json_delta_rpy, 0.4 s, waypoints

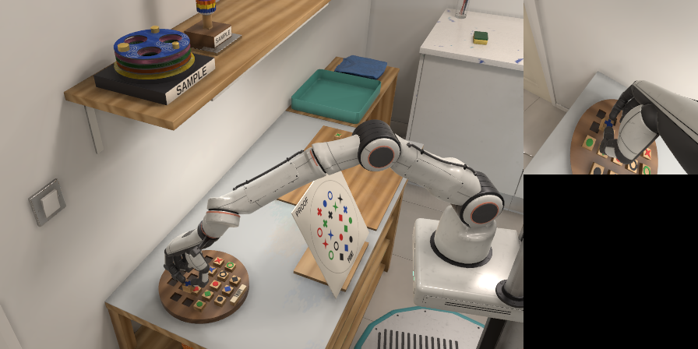R 810 246 835, -8 17 -98, 95 -28 -12, 9, tips 24 42 155, 25 83 157, 9 62 97, -14 58 86, -31 57 78. Base. Camera 368 1174 1971, 18 -78 -60, -98 -22 -2

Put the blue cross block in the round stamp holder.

{"arm": {"position": {"x": 3.2, "y": 16.2, "z": -13.0}, "rotation": {"roll": 0.5, "pitch": 0.0, "yaw": -0.8}, "grip": 0.00, "thumb": {"thumb_x": 0.2, "thumb_y": 2.7, "thumb_z": -1.2}, "index": {"index_x": 0.2, "index_y": -2.6, "index_z": -1.9}, "middle": {"middle_x": -0.1, "middle_y": 0.0, "middle_z": -0.1}, "ring": {"ring_x": -0.3, "ring_y": 0.3, "ring_z": -0.4}, "little": {"little_x": 0.6, "little_y": -0.1, "little_z": 0.0}}, "base": {"forward": 0.0, "left": 0.1, "turn_left": 0.0}}
